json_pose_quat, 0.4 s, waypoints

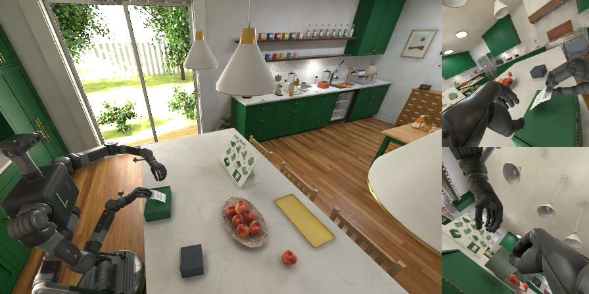R 484 -18 153, 91 -8 -41, 41 4 91, 0, tips 15 43 124, 21 54 125, 4 53 124, -12 49 121, -28 52 110. L 552 78 177, 3 -49 -87, -52 74 -44, 31, tips 15 -24 125, 21 -70 125, 4 -70 125, -12 -71 121, -27 -73 109. Base. Camera 613 -997 1042, 30 80 -53, 93 -36 -1
{"right": {"position": [0.484, -0.018, 0.153], "rotation": [0.415, 0.597, 0.590, 0.350], "gripper": 0.000, "thumb": [0.015, 0.043, 0.124], "index": [0.021, 0.054, 0.125], "middle": [0.004, 0.053, 0.124], "ring": [-0.012, 0.049, 0.121], "little": [-0.028, 0.052, 0.110]}, "left": {"position": [0.552, 0.078, 0.177], "rotation": [0.053, 0.264, -0.930, 0.250], "gripper": 0.031, "thumb": [0.015, -0.024, 0.125], "index": [0.021, -0.070, 0.125], "middle": [0.004, -0.070, 0.125], "ring": [-0.012, -0.071, 0.121], "little": [-0.027, -0.073, 0.109]}, "base": [0.000, 0.000, 0.000]}

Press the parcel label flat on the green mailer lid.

{"right": {"position": [0.476, -0.017, 0.122], "rotation": [0.414, 0.597, 0.591, 0.351], "thumb": [0.015, 0.051, 0.121], "index": [0.020, 0.047, 0.122], "middle": [0.005, 0.047, 0.122], "ring": [-0.012, 0.049, 0.120]}, "left": {"position": [0.563, 0.053, 0.160], "gripper": 0.032, "thumb": [0.015, -0.023, 0.125], "ring": [-0.012, -0.071, 0.122], "little": [-0.027, -0.072, 0.109]}}
